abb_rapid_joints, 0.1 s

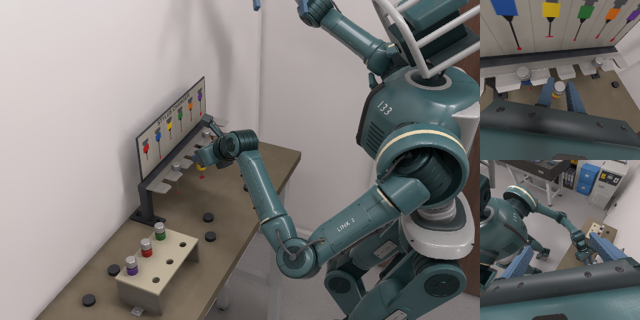R joints 110 32 -51 77 -42 99 -44, 377 -80 532, -21 77 -61, 89 41 21, 110. L joints 48 21 -45 104 -141 69 16, 563 3 144, 60 -52 -61, -65 -76 0, 24. Torso joints 393. Base. Camera 285 1154 982, 12 -80 -59, -99 -15 1
T_ROB_R: MoveAbsJ [109.9,32.4,-51.1,76.8,-41.8,98.5,-44.4], vmax, fine, tool0;
T_ROB_R: g_MoveTo 110.0;
T_ROB_L: MoveAbsJ [48.2,20.8,-45.3,103.7,-140.9,68.6,15.8], vmax, fine, tool0;
T_ROB_L: g_MoveTo 24.4;
Set_torso [393.2];
Set_base [0.0,0.0,0.0];

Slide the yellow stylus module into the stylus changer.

T_ROB_L: MoveAbsJ [49.4,19.7,-45.5,100.7,-140.4,67.6,14.6], vmax, fine, tool0;
T_ROB_L: g_MoveTo 0.0;
